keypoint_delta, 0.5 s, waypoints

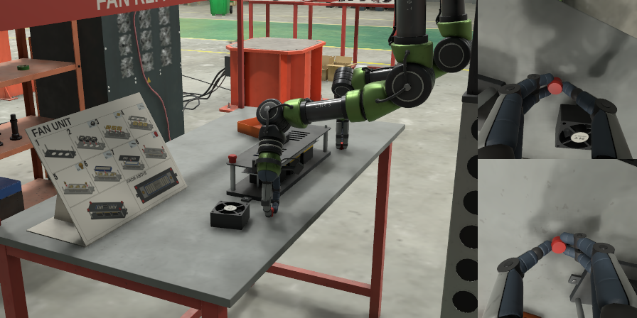R 337 627 1991, 0 100 0, -14 0 -99, 12, tips 0 -15 143, 12 13 145, -12 15 145. L 68 627 1441, 0 100 0, -23 0 -97, 12, tips 0 15 143, 12 -14 145, -12 -16 145. Base. Camera 647, 0 32 95, 100 1 0

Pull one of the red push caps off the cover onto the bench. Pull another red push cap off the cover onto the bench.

R500502500499500489502500513t500526486i500479490m500476488 L501503500501499512496499488t500476488i500520490m500523489 B500500500
